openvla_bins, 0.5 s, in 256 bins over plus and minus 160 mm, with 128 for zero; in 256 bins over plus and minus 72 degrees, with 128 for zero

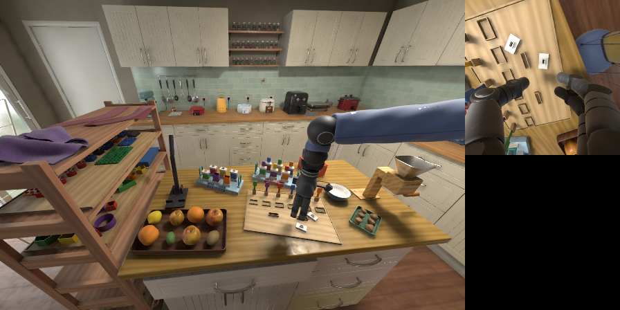R 283 229 660, 0 88 48, -48 42 -77, 49, tips 0 -37 176, 15 35 178, -15 35 178. Base. Head -5 30. Camera 642, 0 -87 -50

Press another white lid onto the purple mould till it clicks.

145 166 136 129 129 128 84 128 128 128 128 128 128 128 128 128 128 128 128 128 128
